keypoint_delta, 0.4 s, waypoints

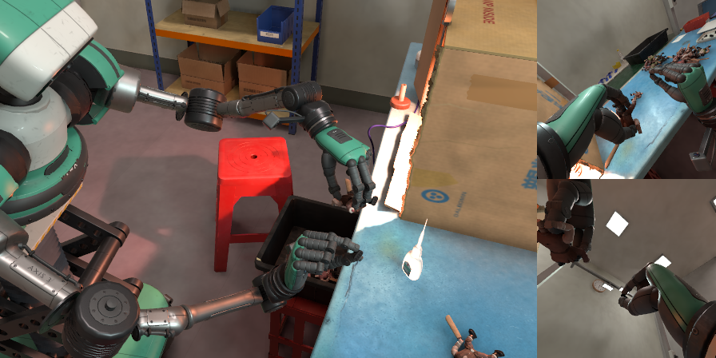R 146 565 512, 87 -36 -35, -36 -93 7, 0, tips 15 38 124, 16 57 125, 6 45 62, -10 43 56, -22 42 51. L 158 569 650, 18 91 -36, -61 39 69, 34, tips 15 -22 124, 23 -71 125, 7 -72 125, -10 -43 56, -22 -42 51. Camera 1493, 1 63 78, 100 -1 0

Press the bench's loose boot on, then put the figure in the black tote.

R521508525497477513490471520t501510497i502490497r500500500l500500500 L500505473513495494494506514t501473492i499513497m498514494r500501500l500500500
